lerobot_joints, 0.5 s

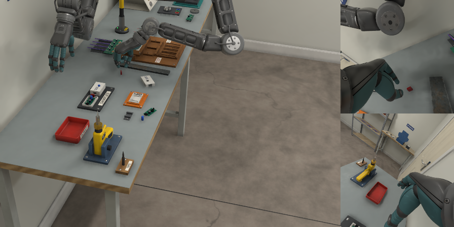R joints 34 5 -11 103 4 -100 12, 609 -184 1038, 0 0 -100, 100 0 0, 96, tips 15 -12 123, 21 106 124, 4 106 125, -13 107 122. L joints 23 29 -76 128 12 -64 26, 268 -81 855, 6 -9 -99, -50 86 -11, 8, tips 15 -30 124, 15 -63 125, 6 -44 74, -10 -40 66. Torso joints 378. Base. Camera 1992 474 1869, -80 -15 -57, -22 98 4
{"right_j1.pos": 34.5, "right_j2.pos": 4.9, "right_j3.pos": -11.1, "right_j4.pos": 103.4, "right_j5.pos": 4.4, "right_j6.pos": -100.0, "right_j7.pos": 12.1, "right_grip.pos": 100, "right_thumb_x.pos": 14.9, "right_thumb_y.pos": -12.0, "right_thumb_z.pos": 123.1, "right_index_x.pos": 21.1, "right_index_y.pos": 105.7, "right_index_z.pos": 124.2, "right_middle_x.pos": 3.9, "right_middle_y.pos": 106.3, "right_middle_z.pos": 125.3, "right_ring_x.pos": -12.6, "right_ring_y.pos": 106.7, "right_ring_z.pos": 121.6, "left_j1.pos": 23.0, "left_j2.pos": 28.7, "left_j3.pos": -75.8, "left_j4.pos": 128.4, "left_j5.pos": 11.9, "left_j6.pos": -64.3, "left_j7.pos": 25.7, "left_grip.pos": 9, "left_thumb_x.pos": 14.8, "left_thumb_y.pos": -30.0, "left_thumb_z.pos": 124.0, "left_index_x.pos": 15.2, "left_index_y.pos": -62.9, "left_index_z.pos": 125.1, "left_middle_x.pos": 6.4, "left_middle_y.pos": -43.8, "left_middle_z.pos": 74.3, "left_ring_x.pos": -10.1, "left_ring_y.pos": -40.0, "left_ring_z.pos": 66.4, "t1.pos": 378.0, "forward.pos": 0.0, "left.pos": 0.0, "turn_left.pos": 0.0}

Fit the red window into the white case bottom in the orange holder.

{"right_j1.pos": 34.5, "right_j2.pos": 4.9, "right_j3.pos": -11.1, "right_j4.pos": 103.4, "right_j5.pos": 4.4, "right_j6.pos": -100.0, "right_j7.pos": 12.1, "right_grip.pos": 100, "right_thumb_x.pos": 14.9, "right_thumb_y.pos": -12.0, "right_thumb_z.pos": 123.1, "right_index_x.pos": 21.1, "right_index_y.pos": 105.6, "right_index_z.pos": 124.2, "right_middle_x.pos": 3.9, "right_middle_y.pos": 106.3, "right_middle_z.pos": 125.3, "right_ring_x.pos": -12.6, "right_ring_y.pos": 106.7, "right_ring_z.pos": 121.6, "left_j1.pos": 23.1, "left_j2.pos": 28.3, "left_j3.pos": -77.7, "left_j4.pos": 126.5, "left_j5.pos": 12.7, "left_j6.pos": -61.6, "left_j7.pos": 23.2, "left_grip.pos": 9, "left_thumb_x.pos": 14.6, "left_thumb_y.pos": -30.5, "left_thumb_z.pos": 124.4, "left_index_x.pos": 15.1, "left_index_y.pos": -63.5, "left_index_z.pos": 125.2, "left_middle_x.pos": 6.3, "left_middle_y.pos": -43.8, "left_middle_z.pos": 74.8, "left_ring_x.pos": -10.1, "left_ring_y.pos": -40.0, "left_ring_z.pos": 66.5, "t1.pos": 378.0, "forward.pos": 0.3, "left.pos": 0.0, "turn_left.pos": 0.0}
